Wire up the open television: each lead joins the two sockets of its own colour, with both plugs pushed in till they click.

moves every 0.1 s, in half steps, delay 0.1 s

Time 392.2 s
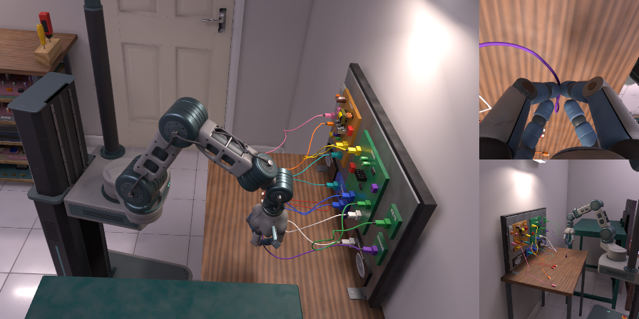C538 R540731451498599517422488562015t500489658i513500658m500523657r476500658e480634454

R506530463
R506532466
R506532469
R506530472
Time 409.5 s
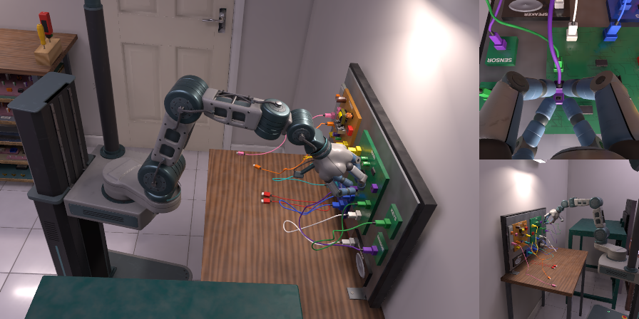C538 R598679461572569502547448571018t500482656i518500655m500519657r481500657e480627472

R534492500
R527496499
R517496500
R510498501
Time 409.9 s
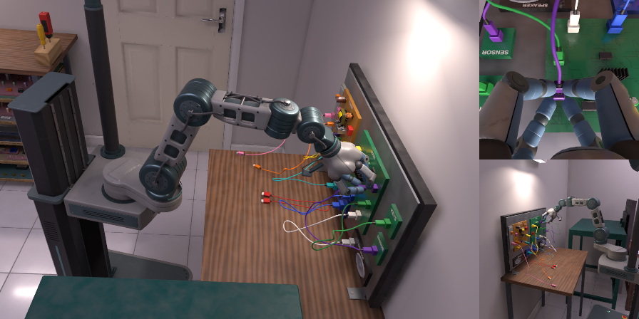C538 R604677461572570501548449572018t500482656i518500655m500519657r481500657e486629472

R507500501
R507500499
R507500499
R507500499
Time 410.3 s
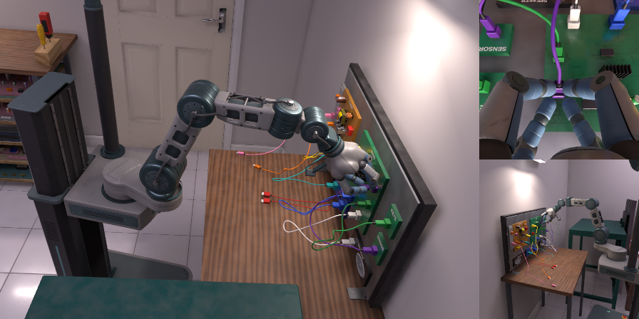C538 R606677461572569501548449572018t500482656i518500655m500519657r481500657e488630472

R508500500
R513500501
R516500501
R517502500
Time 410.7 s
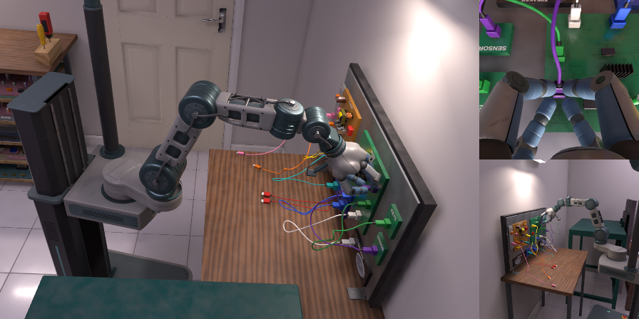C538 R606677461572570501548449572018t500482656i518500655m500519657r481500657e489631472

R518502501
R518502501
R518500501
R521500501
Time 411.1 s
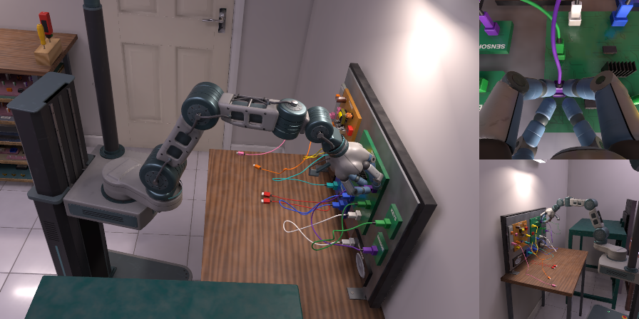C538 R608677461571570501548450572018t500482656i518500655m500519657r481500657e491631471

hold
hold
hold
hold
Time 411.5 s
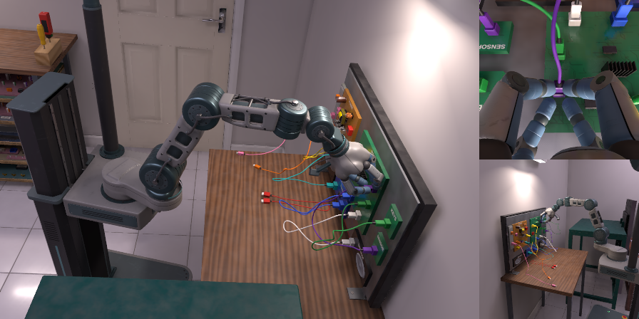C538 R608677461571571501549450572018t500482656i518500655m500519657r481500657e492632471

R508502500t500516491i472500482
R499502501t500506497i490500495
R496502501t500499500i501500500m500501500r499500500
R492500500t500497500i503500500m500504500r496500500
R470492499t500496500i505500500m500506500r494500500
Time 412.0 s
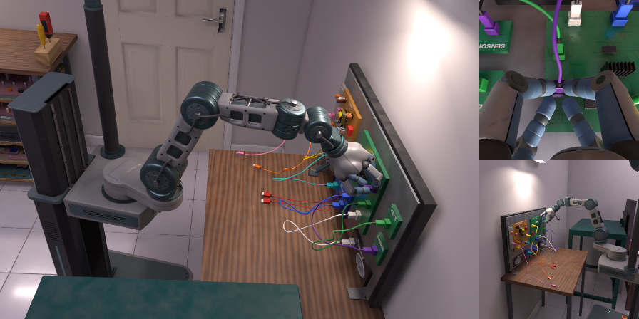C538 R607677461572570501548449572019t500481656i519500655m500519657r481500657e490631472

R443482500t500494500i507500500m500507500r493500500
R425464498t500494501i507500501
R421458503499498501500i504500501
R424466522493486504500i501500501m500502500r498500500
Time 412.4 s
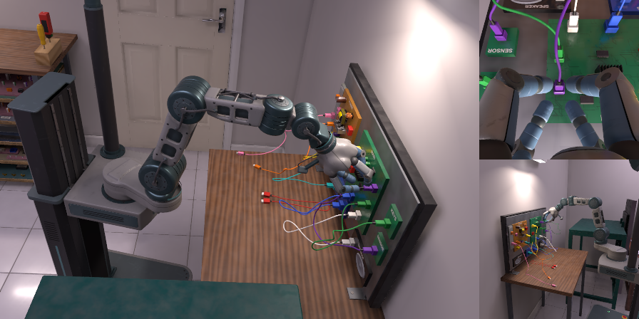C538 R597673460572569501547449572033t500474656i526500656m500526657r474500657e480627472

R431480549489472508500i500500501
R450504572484458510500
R470528586480450511500
R481542592479448513500
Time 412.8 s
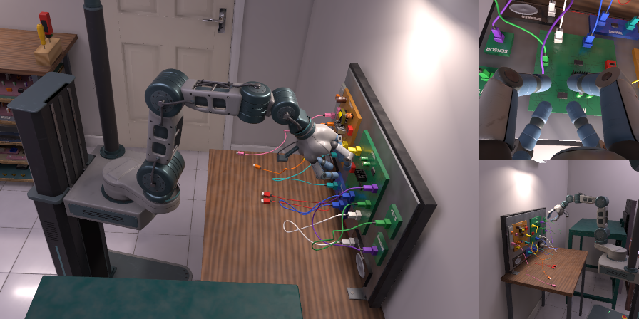C538 R583669469569572508536457583037t500472657i528500657m500528657r472500657e468625474

R481542595479446513500
R479542595479446510500
R476544592479446510500
R473544592479446510500
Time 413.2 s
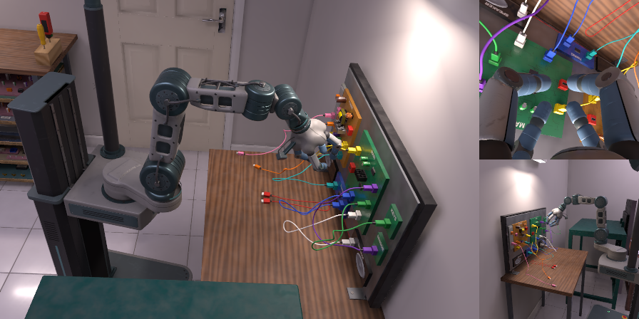C538 R579678489557580520503473596037t500472657i528500657m500528657r472500657e470625476

R472544590480446508500
R469544590482446507500
R466544590482448507500
R463544590482446504500
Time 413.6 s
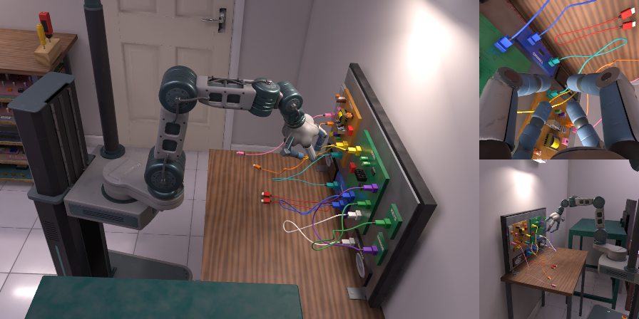C538 R573686506545585527471485595037t500472657i528500657m500528657r472500657e474626480

R460546588482446504500
R457546585482446504500
R455546585482446504500
R452544585483446503500
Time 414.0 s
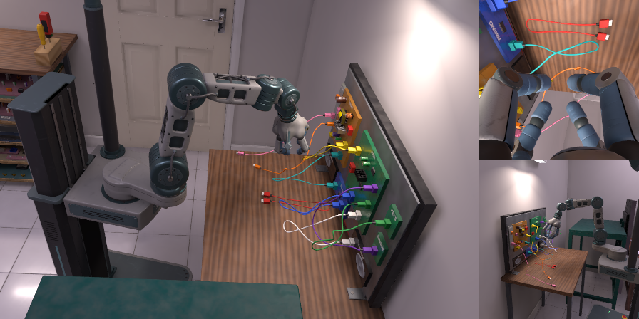C538 R563697527528591529433497574037t500472657i528500657m500528657r472500657e478626486

R449544582484446504500
R449546579484446504500
R448546578484444501500
R443546576484444501500
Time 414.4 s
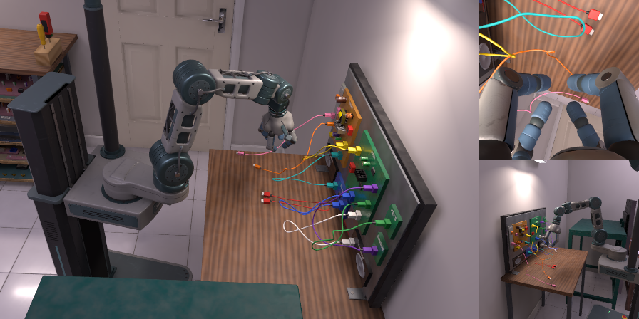C538 R554706543516595527412502547037t500472657i528500657m500528657r472500657e483627494

R440546573486446503500
R442546572486446503500
R440546571487444501500
R438546568487444501500
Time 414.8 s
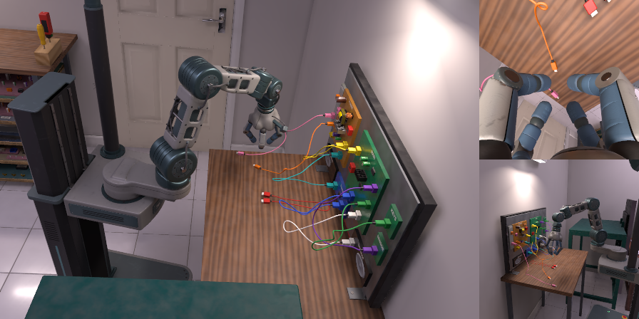C538 R540717560504598519400504502037t500472657i528500657m500528657r472500657e486629505

R435546565487444501500
R436548566487446501500
R439550566487450501500
R452556565490458501500
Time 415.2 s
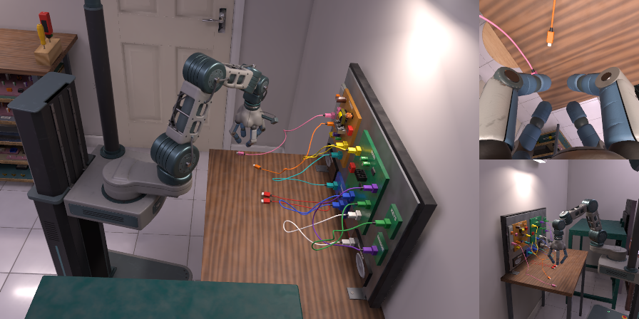C538 R526727574497599510408501462037t500472657i528500657m500528657r472500657e488631518

R467560561494470500500
R484562555497484500500
R496562549499492499500
R503558542
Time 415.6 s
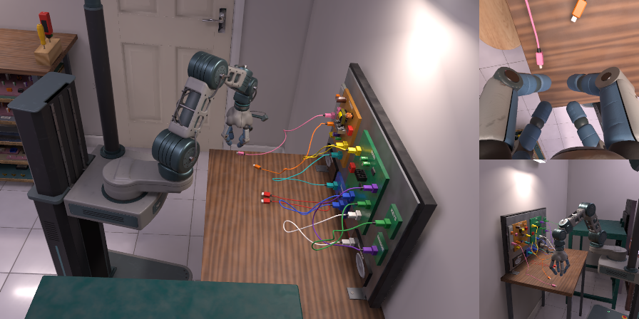C538 R519738586495600503419497442037t500472657i528500657m500528657r472500657e490637533

R504548535
R503526520
R501508507
hold
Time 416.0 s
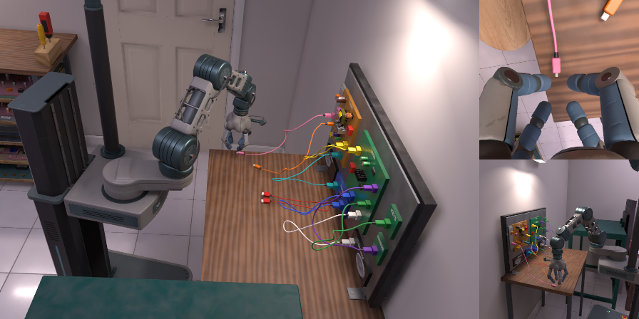C538 R519750595495600502420497440037t500472657i528500657m500528657r472500657e493643542

hold
hold
R516518499499500501500
R527538499499498501500
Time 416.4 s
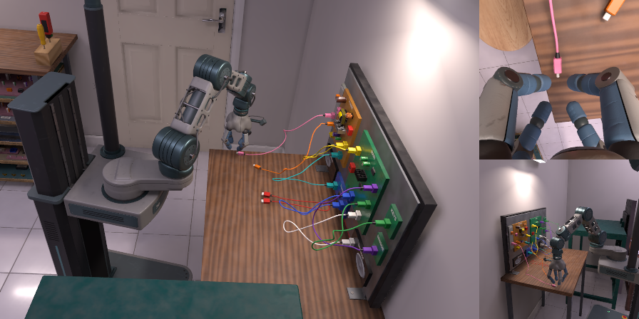C538 R520750595495600502420498440037t500472657i528500657m500528657r472500657e493643542

R525546500499498501500
R517536500
R507520499
hold
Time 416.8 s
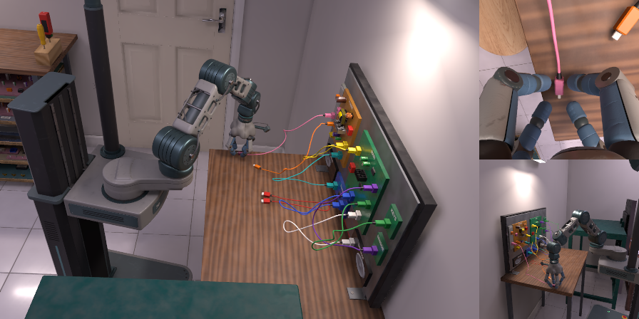C538 R524758595494600501420496440037t500472657i528500657m500528657r472500657e497649546

hold
R500498500
hold
Rt500509500i496500500m500490500r510500500
R500502500499498499500
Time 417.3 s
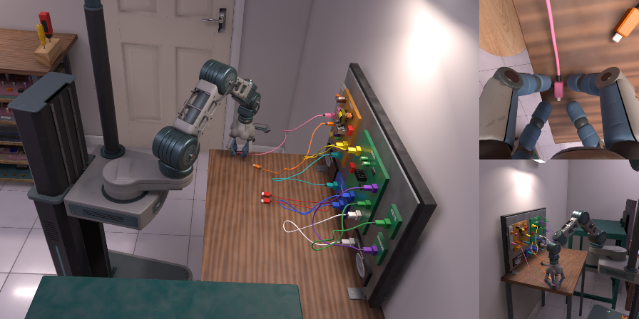C538 R524759595495600501420497440037t500472657i528500657m500528657r472500657e497649546

Rt500504500i496500500m500496500r505500500
R500502503t500503500i496500500m500496500r504500500
R500502500i496500500m500498500
Ri496500500r502500500
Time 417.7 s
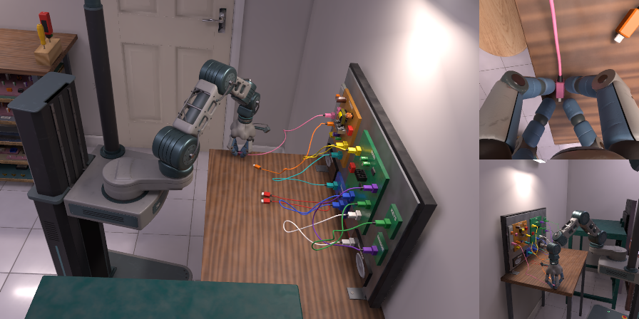C538 R524759595495600501421497439022t500479657i523500657m500521657r480500657e497649546

Rt500503498i494500497m500494497r506500497
R500502500t500512494i482500490m500482490r519500490
Rt500518490i473500484m500474484r527500483
Rt500515491i477500486m500479487r521500487
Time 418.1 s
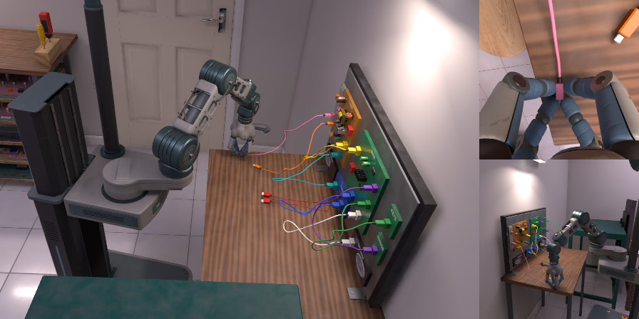C538 R524759595495600501421497439013t500483656i519500656m500514655r486500655e497650546

Rt500512494i481500490m500486492r514500492
Rt500511494i482500490m500488493r512500493
Rt500512494i481500490m500487493r513500492
Ri480499489m500486492r514499491
hold
Rt500513493i480499489r515499491
Ri479499488m501485491r515499491
Rt500514493i479499488m501485491r516499491
Rt500514492i478499487m501484490r516499490
Ri478499487m501484490r517499489
Ri478498487m501484491r516498490
Rt500518490i473498483m501479487r522498486
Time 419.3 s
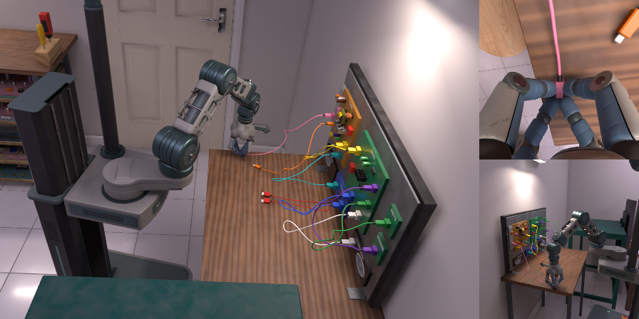C538 R524759595495600501421497439010t500483655i519500656m500512654r488500654e497650547

Rt500527481i460499469m501467473r534499472
Rt500528480i459498467m501465471r535498470
Rt500527481i460498467m501466472r534498471
Rt500528480i459498466m501466472r534498470
Ri458498465m501466472r535498470
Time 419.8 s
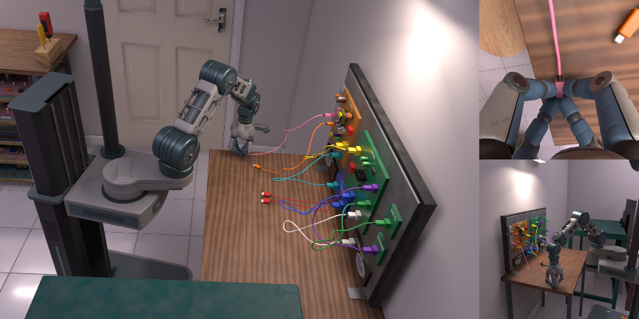C538 R524759595495600501421497439008t500484655i518500655m500511653r490500653e497650547

Ri458498465m500468471r533500470
Ri458498464
Ri458498464r534500469
Ri458498464
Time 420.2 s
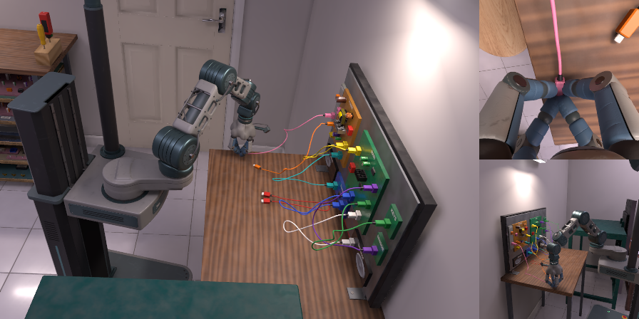C538 R524759595495600501421497439004t500484655i518500655m500507651r492500652e497650547

Ri457498464m500467470
Ri457498464
Rt500527483m500513506r490500505
Rr489500505
Rm500512506
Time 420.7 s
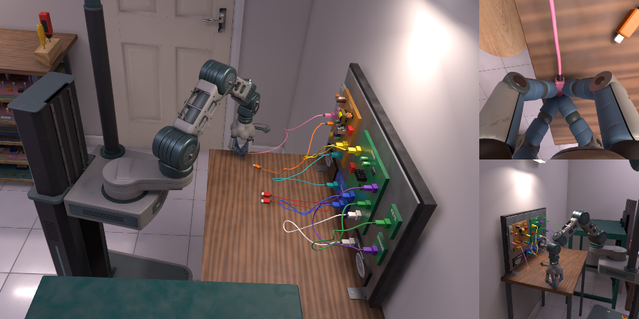C538 R524759595495600501421497439004t500484655i518500655m500508651r491500652e497650546

Rm500515507r492500503
Rm500510505r497500502
Rm500503501r499500500
hold
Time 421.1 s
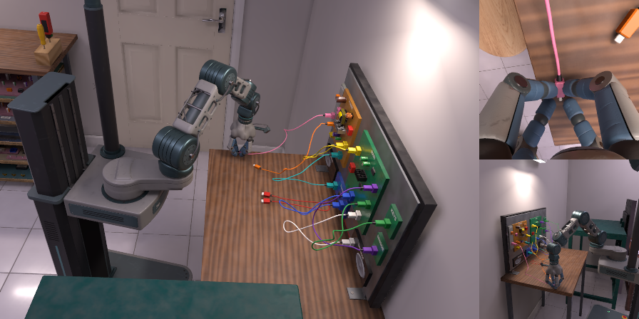C538 R525759595495600501421497439018t500485654i518500655m500522659r480500658e497650547

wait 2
Rm500496498
Rm500493497
hold
Rm500499500
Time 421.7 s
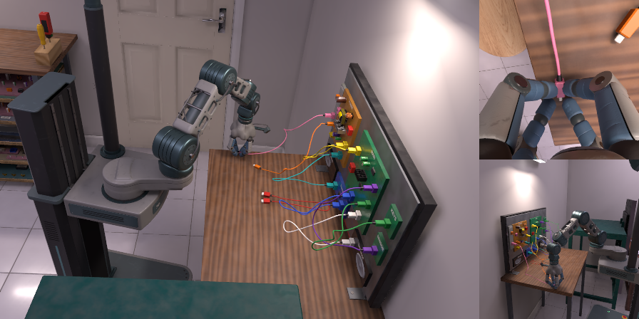C538 R524759595495600501421497439015t500485654i518500655m500520657r480500657e497650547

Rt500520488i465500475
Rt500507496i487500493
Rt500499500i501500500m500502500r499500500
Rt500497500i503500500m500504500r496500500
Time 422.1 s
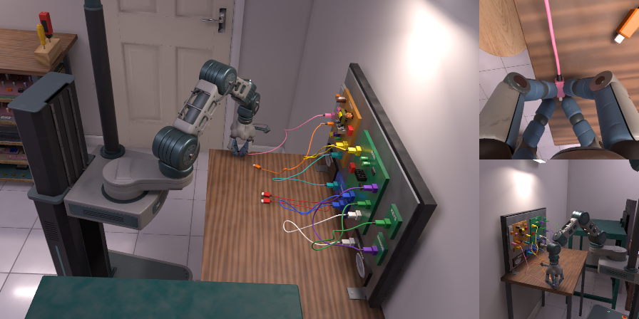C538 R524759595495600501421497439015t500485655i519500656m500518657r480500657e497650547

Rt500496500i503500500m500505500r495500500
Ri502500499m500504500
hold
hold
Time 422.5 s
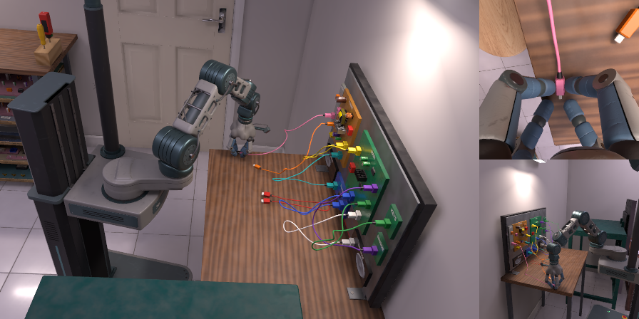C538 R524759595495600501421497439023t500481655i523500656m500522657r476500657e497650547

hold
hold
R500498500
hold
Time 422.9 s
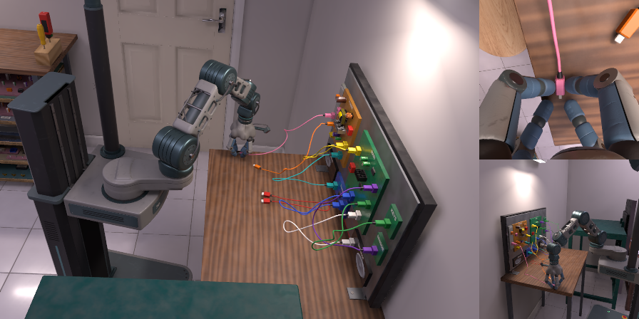C538 R524759595495600501421497439024t500480655i523500655m500523657r475500657e497650547

R500498500
hold
R501498499
R503500497
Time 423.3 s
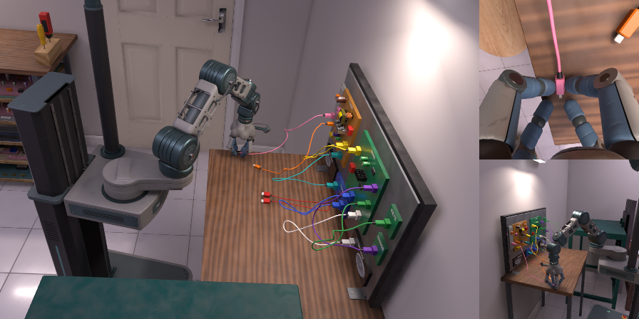C538 R525759595495600501421497439024t500480655i523500655m500523657r475500657e497650546

hold
hold
hold
hold
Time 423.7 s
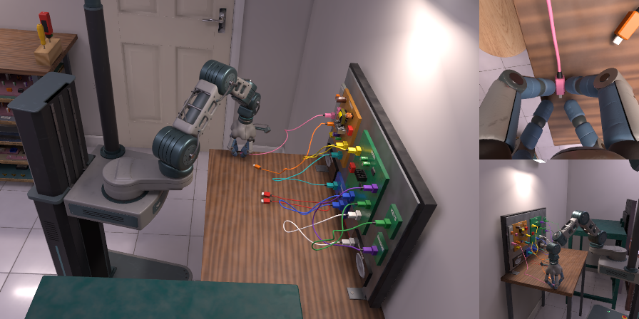C538 R525759595495600501421497439024t500480655i523500655m500523657r475500657e497650546

Rt500494501i505500501m500505500r495500500
Rt500492501i507500501m500506500
Rt500492502i505500502m500506501
R501498499t500495501i503500501r497500500
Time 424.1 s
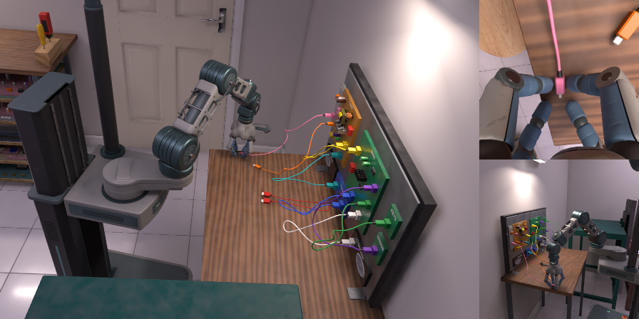C538 R525759595495600501421497439034t500474656i528500656m500527657r472500657e497650546

Rt500497501
Ri501500500
Rm500501500
hold
R503500500
R504500499500498497500
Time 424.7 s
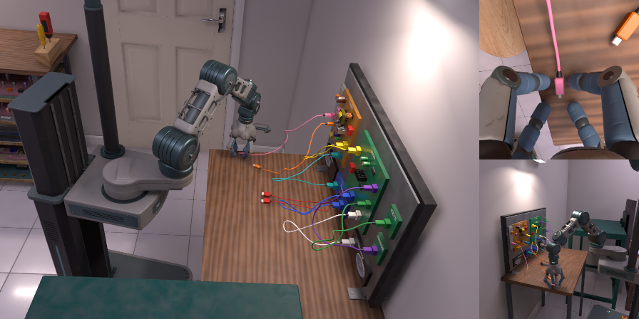C538 R525759594495600501421497439041t500470657i530500657m500530658r470500657e497649546

R506500497500496494500
R506500497500496494500
R504500499499496496500
R504500499
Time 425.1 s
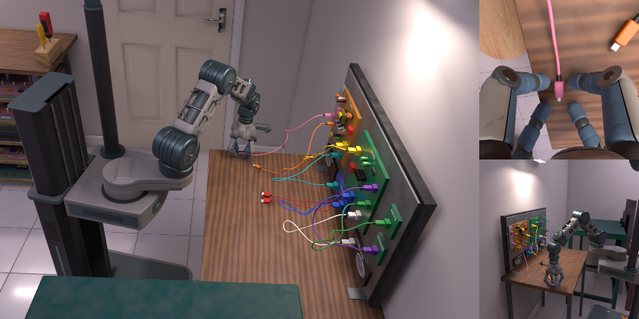C538 R526759594498600501422499437041t500470657i530500657m500530658r469500657e497649546

hold
hold
hold
Rt500514500i491500501
hold
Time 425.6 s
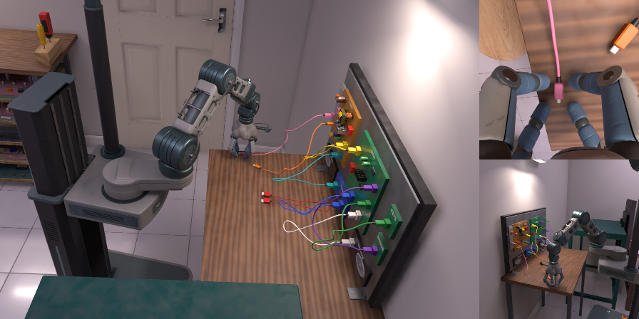C538 R527759594499600500423499437041t500470657i530500657m500530658r469500657e497649546

Rt500512500i491500501
Ri491500499
Rt500503500i488500498
Rt500504500i488500498
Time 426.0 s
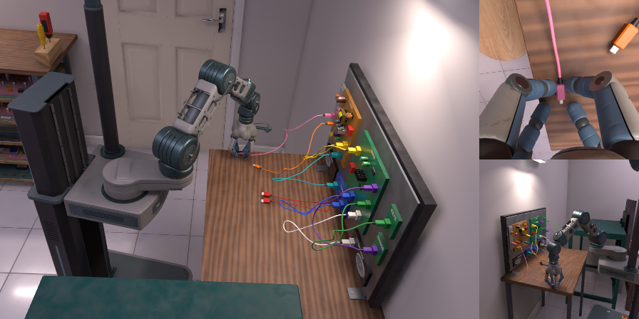C538 R527759594499600500423499437028t500483658i522500659m500530658r469500657e497649546

Rt500505499i487500498
Rt500506498i485500495
R499502501t500507496i481500492
Rt500507495i481500490
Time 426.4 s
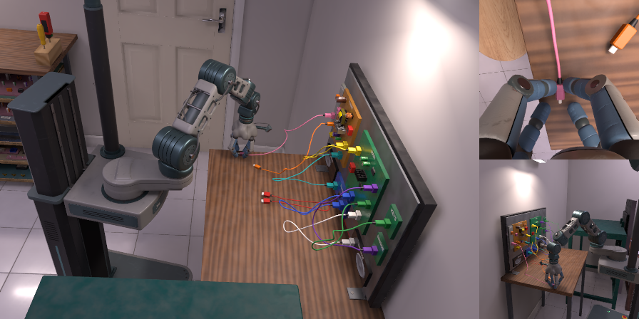C538 R527758594499600500422499437028t500483659i520500661m500530658r469500657e497649546

hold
hold
hold
Rt500502500i495500496
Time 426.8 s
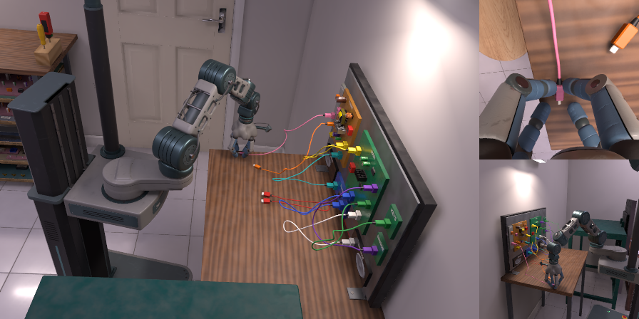C538 R527759594499600500423499437028t500483657i519500660m500530658r469500657e497649546

R500498500501506501500
R500492497501514501500t500503500i494500495
R501486493501524504500t500505500i489500494
R500488489501534504500t500507498i485500492
